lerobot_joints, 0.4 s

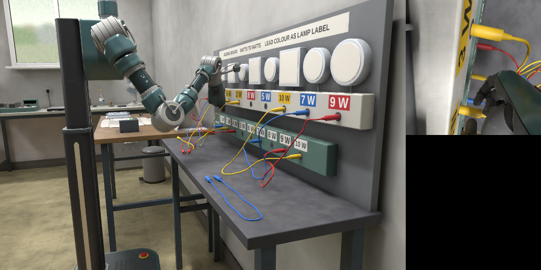R joints 29 11 -28 111 38 -97 159, 535 53 991, 44 83 -34, -9 -34 -94, 11, tips 17 28 106, 17 65 108, 7 44 69, -10 41 61, -22 40 55. Torso joints 751. Base. Camera 124 -1269 1085, 22 96 -18, 97 -23 -3
{"j1.pos": 28.9, "j2.pos": 11.3, "j3.pos": -27.7, "j4.pos": 111.0, "j5.pos": 38.3, "j6.pos": -97.2, "j7.pos": 158.7, "grip.pos": 12, "thumb_x.pos": 16.5, "thumb_y.pos": 28.0, "thumb_z.pos": 106.1, "index_x.pos": 17.4, "index_y.pos": 65.2, "index_z.pos": 108.2, "middle_x.pos": 6.5, "middle_y.pos": 43.8, "middle_z.pos": 69.0, "ring_x.pos": -10.0, "ring_y.pos": 41.1, "ring_z.pos": 60.6, "little_x.pos": -21.9, "little_y.pos": 39.9, "little_z.pos": 55.2, "t1.pos": 751.5, "forward.pos": 0.0, "left.pos": 0.0, "turn_left.pos": 0.0}

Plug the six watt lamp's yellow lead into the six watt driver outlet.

{"j1.pos": 28.8, "j2.pos": 12.4, "j3.pos": -27.0, "j4.pos": 112.9, "j5.pos": 39.5, "j6.pos": -98.8, "j7.pos": 158.3, "grip.pos": 12, "thumb_x.pos": 16.7, "thumb_y.pos": 28.2, "thumb_z.pos": 106.1, "index_x.pos": 17.3, "index_y.pos": 64.8, "index_z.pos": 108.1, "middle_x.pos": 5.8, "middle_y.pos": 43.7, "middle_z.pos": 73.7, "ring_x.pos": -10.1, "ring_y.pos": 40.7, "ring_z.pos": 65.5, "little_x.pos": -21.0, "little_y.pos": 39.5, "little_z.pos": 58.4, "t1.pos": 751.5, "forward.pos": 0.0, "left.pos": 0.0, "turn_left.pos": 0.0}
